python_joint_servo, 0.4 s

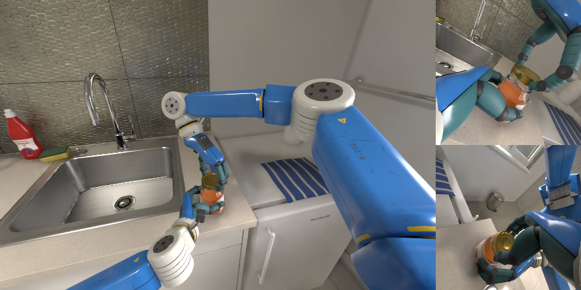R joints 102 47 -91 81 128 -115 -149, 511 -155 174, 0 -1 -100, -92 -39 0, 51, tips 17 13 124, 22 79 125, 4 79 125. L joints 45 24 -64 119 -12 -65 144, 511 -157 103, 33 -89 -31, -94 -34 0, 61, tips 15 -11 124, 21 -86 125, 4 -88 125. Torso joints 549. Base. Camera 139 -32 514, 81 -30 -50, -35 -94 0
right.servo_j([1.784, 0.828, -1.596, 1.412, 2.240, -2.015, -2.598])
right.gripper.move(0.051)
right.move_thumb(0.017, 0.013, 0.124)
right.move_index(0.022, 0.079, 0.125)
right.move_middle(0.004, 0.079, 0.125)
left.servo_j([0.792, 0.422, -1.116, 2.077, -0.210, -1.142, 2.507])
left.gripper.move(0.061)
left.move_thumb(0.015, -0.011, 0.124)
left.move_index(0.021, -0.086, 0.125)
left.move_middle(0.004, -0.088, 0.125)
torso.move(0.549)
base.move(0.000, 0.000, 0.000)

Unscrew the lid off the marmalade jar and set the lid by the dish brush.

right.servo_j([1.827, 0.836, -1.638, 1.319, 2.363, -2.007, -2.478])
right.gripper.move(0.036)
right.move_thumb(0.020, 0.063, 0.106)
right.move_index(0.021, 0.048, 0.116)
right.move_middle(0.005, 0.059, 0.119)
left.servo_j([0.794, 0.421, -1.115, 2.074, -0.208, -1.141, 2.507])
left.gripper.move(0.060)
left.move_thumb(0.015, -0.009, 0.124)
left.move_index(0.021, -0.088, 0.125)
left.move_middle(0.004, -0.090, 0.125)
